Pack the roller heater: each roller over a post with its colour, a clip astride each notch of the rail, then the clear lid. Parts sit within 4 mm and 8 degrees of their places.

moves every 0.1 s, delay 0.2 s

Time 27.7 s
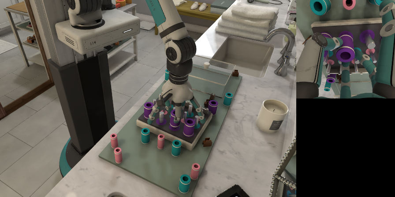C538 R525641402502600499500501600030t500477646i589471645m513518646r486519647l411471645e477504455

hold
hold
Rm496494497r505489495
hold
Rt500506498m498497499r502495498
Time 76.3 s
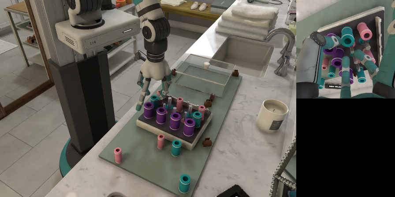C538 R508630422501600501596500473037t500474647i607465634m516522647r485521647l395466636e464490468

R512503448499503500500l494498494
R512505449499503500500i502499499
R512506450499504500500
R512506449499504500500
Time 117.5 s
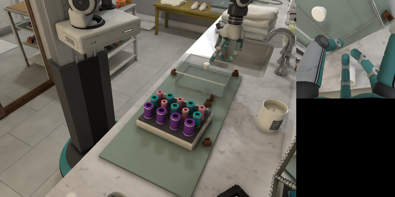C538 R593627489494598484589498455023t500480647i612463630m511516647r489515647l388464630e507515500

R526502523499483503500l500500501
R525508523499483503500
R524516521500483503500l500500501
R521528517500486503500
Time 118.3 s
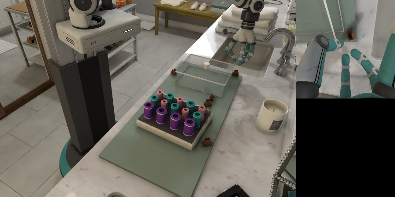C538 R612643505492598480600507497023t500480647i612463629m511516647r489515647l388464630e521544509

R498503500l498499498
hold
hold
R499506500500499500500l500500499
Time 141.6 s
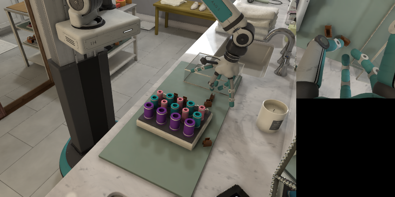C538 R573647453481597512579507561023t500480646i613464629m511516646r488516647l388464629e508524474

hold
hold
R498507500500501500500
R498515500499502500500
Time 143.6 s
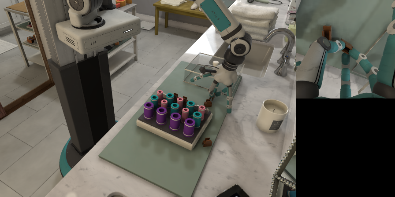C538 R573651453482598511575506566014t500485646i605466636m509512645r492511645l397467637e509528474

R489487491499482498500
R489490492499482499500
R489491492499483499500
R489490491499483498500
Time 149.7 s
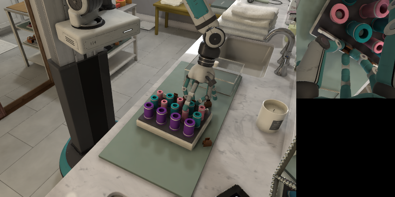C538 R546644430482596479432503573019t500482645i602467638m510515646r490513645l398467638e495509473

R505470500502503499500t500500501i506498495m500500501r499501501l494498495
R505472488505508497500i504499497l495498496
R505482475508512496500t500501500
R504492468509513496500
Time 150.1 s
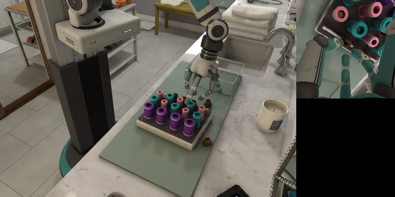C538 R548636430482597482434502576025t500479647i610464632m512516647r488516646l389464631e493506474

R503496467509514496500m500500499
R502498468510514496500i501500499
R502498468510513497500l500500499
R502499467509513498500
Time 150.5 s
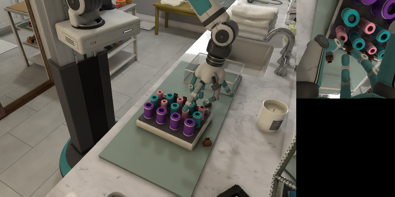C538 R551633415487599502454493588024t500480646i612464630m511516646r488516646l388463630e491511462

R503500467509514498500l499500499
R503503468510514498500l496499496
R502508468510514499500l496499496
R502518470510513500500
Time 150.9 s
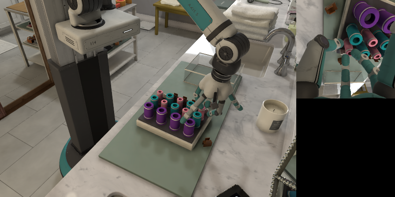C538 R552633402491598516470482594024t500480646i612464629m512516646r488516646l390464632e491519453

R501528474509511500500l497499497
R500530483505507500500
R500524493
R499513499500500500500
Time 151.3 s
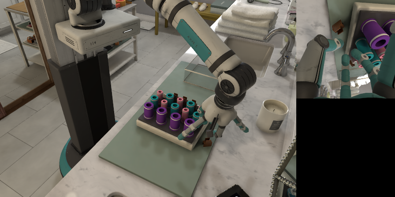C538 R553642390496595532487468594024t500480646i612464629m512516646r488516646l389464631e493538440

R499503500500500500500
hold
hold
R499508500500497498500
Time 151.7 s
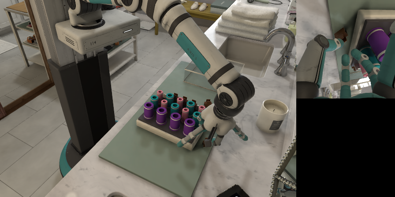C538 R554647389496595532488467594024t500480646i612464629m512516646r488516646l388464630e493546438

R500516500500495498500
R499519500500497499500
R499516501500499499500t500501500r501499500l499499499
R499509501t500505500m498497500r503497500
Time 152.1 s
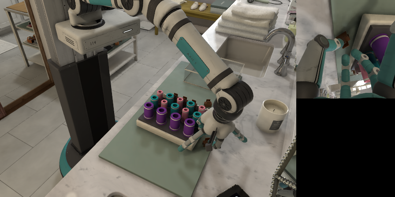C538 R554653389496595532483467593024t500480646i612464629m512516646r488516646l388464630e494550437

R498502500500501500500r503496500
Rt500504500r503496500l499500499
R499499500499502500500t500501499m500500499r500499499
R499499501499502501500t500504497i498501502m498497498r502497498l501501501
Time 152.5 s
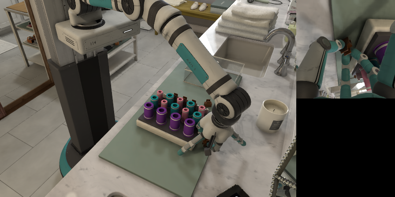C538 R554656389496594533484467593018t500484647i612464629m510514647r490514647l388463630e494552437

R499499501500502501500t500507495i494502505m496495496r503495496l504501503
Rt500508496r504495497l506502505
R498499500500501500500i494502505m497495497l507502505
R498498500500502500500i494502505l504502503
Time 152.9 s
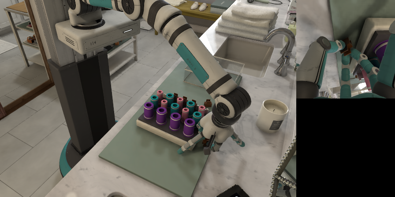C538 R554656389496595532487468594016t500485645i609465632m509513645r491513646l392465634e494552437

R499495500i494502505l502501502
R499480500500501501500i494502504m497496498
R499464501499502501500i494502504l499499499
R498453503499506502500i493502504
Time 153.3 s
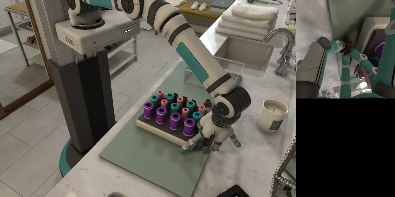C538 R554654389496595532489467594015t500485646i603467638m510513645r491513646l401468641e494551437

R498452505498511504500i493502504
R499465506497515505500i493502504l502501501
R499479506497517506500
R499490506497517506500t500507496i495501502m498495498r502495497l503501502
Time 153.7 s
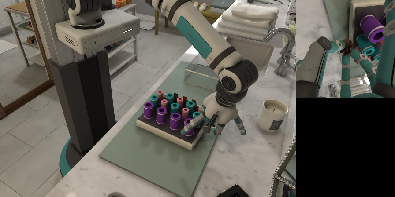C538 R554635390496595530502470595015t500485646i595469642m509513645r491513646l401467640e492538440

R499495506497517506500l504501502
R498497507497517505500
R499497506496517505500
R499497506496517505500r502496498l503501501
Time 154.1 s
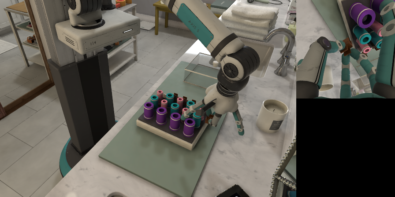C538 R554632393495596526533477591015t500485646i589471645m510513645r491512645l405469643e491530444

R498498506496518505500
R498498506496518504500l503501502
R499498507497517504500l503501501
R499497507496517504500
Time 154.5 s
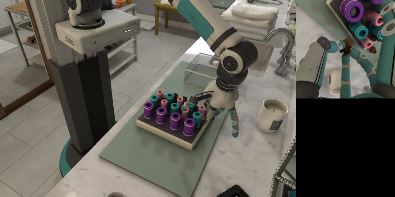C538 R554631396494597521558486580015t500485646i589471645m510513645r491512645l408470644e491526447

R498497506496518504500
R498497506496518504500
R499497506496518504500
R499498506496518503500
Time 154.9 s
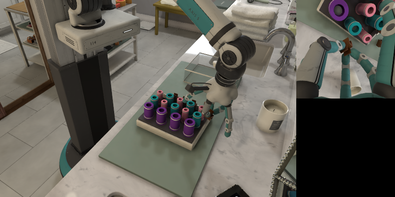C538 R554630399493598517579494562015t500485646i589471645m510513645r491512645l411471645e491522450

R498498506496518503500
R498497506496518503500
R499498506497516503500
R499498504498510502500
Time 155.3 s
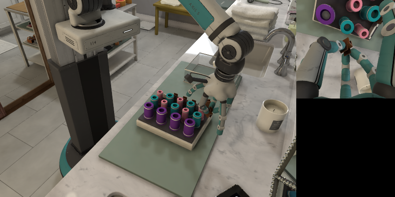C538 R554630401492599513593502537015t500485646i589471645m510513645r491512645l411471645e491519452

hold
hold
hold
R498498502498508501500
R499497505496516502500
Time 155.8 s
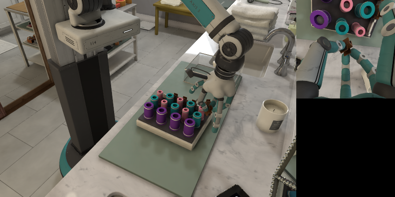C538 R554630402492599512596504529015t500485646i589471645m510513645r491512645l411471645e491518453

R499497507496518502500
R498498506496518502500
R498498506496518502500
R499497506495518501500
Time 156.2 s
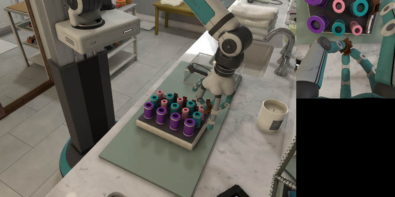C538 R554629404491599509599508506015t500485646i589471645m510513645r491512645l411471645e491516455

R499497506495518501500
R499497506496518501500
R498498506496518501500
R498498506496518501500
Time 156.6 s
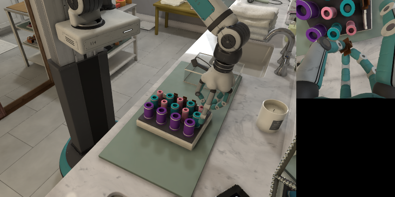C538 R554628406491599505598510481015t500485646i589471645m510513645r491512645l411471645e491514458

R499497506496518501500
R499497506495518501500t500508496r501496499
R499497506495518500500
R498498507496518500500
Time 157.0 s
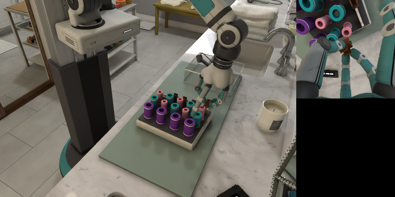C538 R554628409490599501587509451015t500485646i589471645m510513645r491512645l411471645e490511461

R498498506496518500500
R499497506495518500500
R499497506495518500500
R498497506495518499500
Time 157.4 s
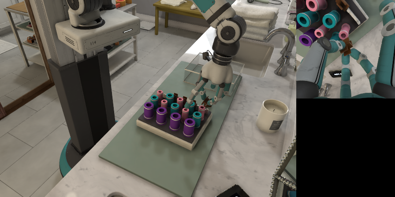C538 R554627412489599496570505429015t500485646i589471645m510513645r491513646l411471645e490509463

R498498506495518499500
R499498506495518499500
R499497506495518499500
R498497506495518499500
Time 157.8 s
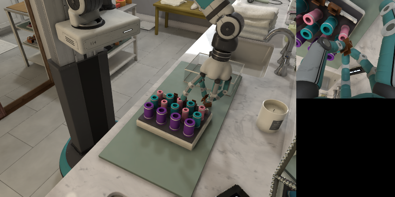C538 R554627414488599492547498412015t500485646i589471645m510513645r491513646l411471645e490507466

R498498506495518498500r502495497
R499498506495517498500
R499497506495517498500
R499497506495518498500
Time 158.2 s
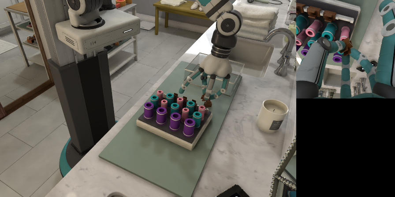C538 R554626417487598488524491403015t500485646i589471645m510513645r491513646l411471645e490506468

R499498506495518497500
R498498506495518497500
R498498506495518497500
R498498506495518497500
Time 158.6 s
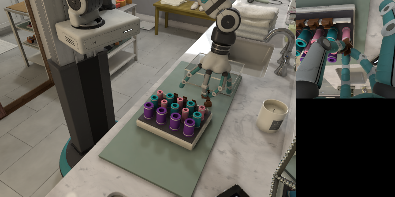C538 R554625419487598483494482402015t500485646i589471645m510513645r491512646l411471645e490504471

R499500507495518497500
R499504506495517497500
R498515506495517497500
R498525505495515497500
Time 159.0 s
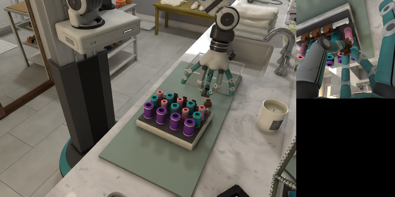C538 R554625422486597480469477408015t500485646i589471645m510513645r491512646l411471645e490504473

R499529504497510498500
R499526502499505498500
R498515500
R498504500
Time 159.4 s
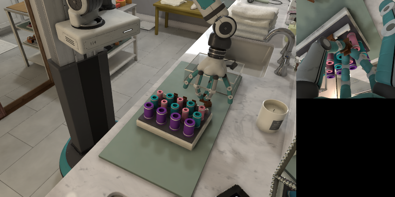C538 R554635424485596477450472418015t500485646i589471645m510513645r491512646l411471645e494508472

hold
hold
R499499500500499500500
R499499500500498500500
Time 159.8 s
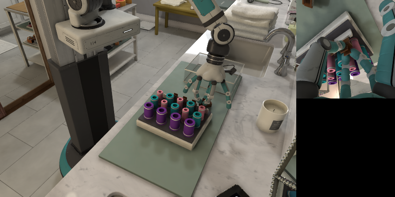C538 R554639424485596477448473419015t500485646i589471645m510513645r491512646l411471645e496510472

R499500500500497500500
hold
R498503501500499500500
R498505501
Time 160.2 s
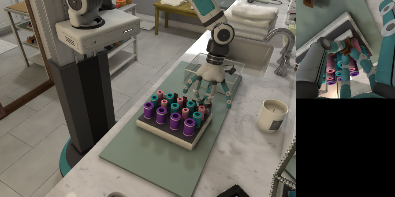C538 R554639424486596477450473418015t500485646i589471645m510513645r491512646l411471645e496510472

R498507500
R499508500
R499508500
R499506500
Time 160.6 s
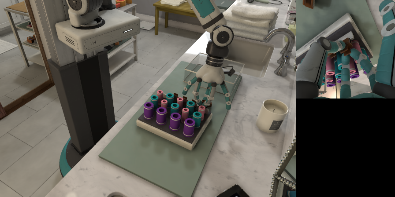C538 R554642424486596476451472417015t500485646i589471645m510513645r491512646l411471645e497511471

R499503500r501496498
hold
hold
hold
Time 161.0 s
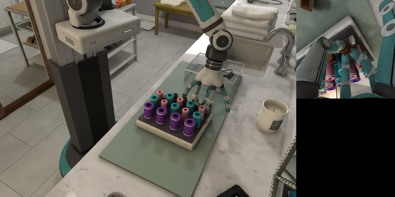C538 R554645424486596476451472417015t500485646i589471645m510513645r491512646l411471645e498512471

R498499500500499500500t500504498m499498499r501498499
Rt500499500m500499500r500499500
R499499500500499500500m501500500r500501500
R499499500500498500500m501501500r499501500
Rt500500499r499501500
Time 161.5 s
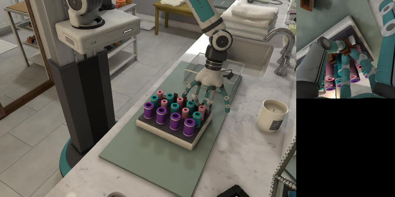C538 R554645424486596476452472417016t500484646i589471645m510513646r491513646l411471645e498512471

R498499500500499500500t500498500i502500499m501501500r499501500l498500499
R498498500500498501500t500496500m502503500r498502500
R499495501t500497500r498502500
R501484504500499500500m501501500r498503500
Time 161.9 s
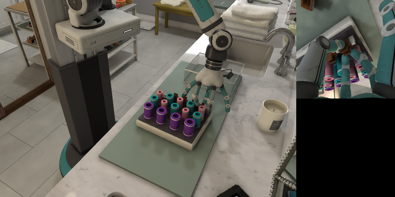C538 R554645424486596476454472416019t500483646i589471645m510515646r490514646l411471645e498512471

R503473508500498499500i504498498l496498498
R507473515500494499500t500499500i511496494m500500501l487495493
R509481521500489500500i513496492m501501501r499501501l485495491
R510494521499486500500i513496491l487496491
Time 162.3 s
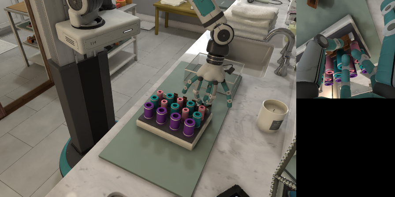C538 R555639426487596475456472415024t500480646i591470644m512516646r488516646l409471644e495509473

R509505519499485500500t500499501i511496492l489497492
R508510518499485500500i509497493l492498493
R508513518498485500500i506498495
R507516517498485500500i503499497
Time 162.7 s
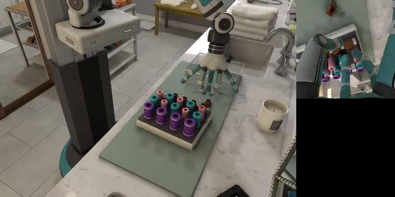C538 R560635435492596472474471408027t500479646i606466635m513517647r487517647l393465634e495506479

R506518516498486500500l498499499
R505518512499490499500
R503517507499494499500
R500510503500497500500
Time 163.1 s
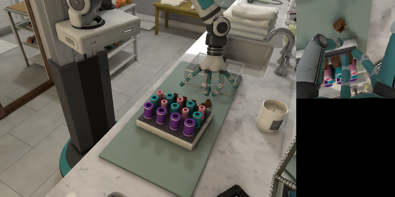C538 R564644443499595468497468405027t500478647i612463630m513517647r487517647l387464629e500509482

R499502501
hold
hold
R499508500500499500500
